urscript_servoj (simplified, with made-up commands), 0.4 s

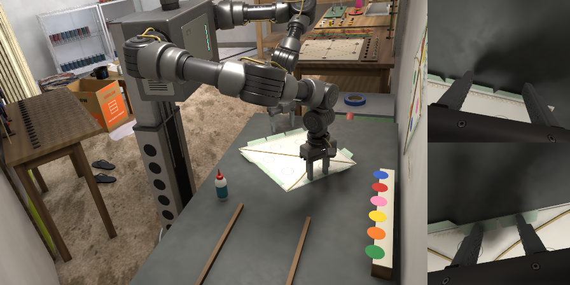R joints 82 13 -112 75 -65 -1 19, 559 -138 14, 0 0 -100, -72 -70 0, 50. L joints 91 14 -127 118 -56 -16 -42, 386 139 32, 1 0 -100, 78 62 0, 74. Torso joints 753. Base. Camera 651 -1077 713, -38 78 -50, 92 36 -14
right: servoj([1.4397, 0.2186, -1.9625, 1.3049, -1.1329, -0.0174, 0.3347])
right: rq_move(138)
left: servoj([1.5900, 0.2357, -2.2192, 2.0649, -0.9776, -0.2779, -0.7331])
left: rq_move(84)
set_torso([0.753])
set_base([0.000, 0.000, 0.0000])

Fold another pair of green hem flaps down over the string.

right: servoj([1.4277, 0.2159, -1.9685, 1.2860, -1.1197, -0.0158, 0.3200])
right: rq_move(139)
left: servoj([1.5302, 0.2335, -2.1729, 2.0001, -1.0144, -0.2762, -0.8074])
set_torso([0.755])
set_base([0.000, 0.000, 0.0001])
